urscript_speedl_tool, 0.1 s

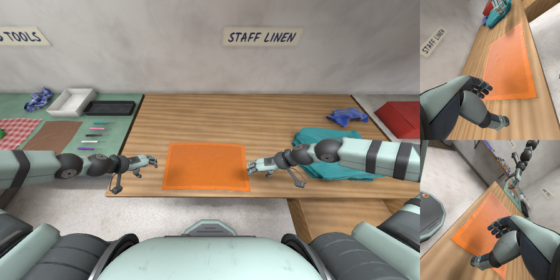R 209 587 231, 0 100 0, -99 0 15, 61, tips 13 3 105, 18 77 105, 3 77 105, -10 77 102. L -270 586 246, 0 100 1, -75 0 -66, 61, tips 12 -3 104, 18 -76 105, 3 -77 105, -11 -76 103. Base. Head 0 55. Camera 1519, 0 82 57, 100 0 0

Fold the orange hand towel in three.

speedl(in_tool([0.013, 0.060, 0.016, 0.00, 0.00, -0.09]), a=5) # right
rq_move(61) # right
set_thumb([0.000, 0.000, 0.000]) # right
set_index([0.000, 0.000, 0.000]) # right
set_middle([0.000, 0.000, 0.000]) # right
set_ring([0.000, 0.000, 0.000]) # right
speedl(in_tool([0.012, -0.139, 0.007, 0.00, 0.00, 0.31]), a=5) # left
rq_move(61) # left
set_thumb([0.000, 0.000, 0.000]) # left
set_index([0.000, 0.000, 0.000]) # left
set_middle([0.000, 0.000, 0.000]) # left
set_ring([0.000, 0.000, 0.000]) # left
set_base([0.000, 0.000, 0.00])
set_head([0.00, 0.00])
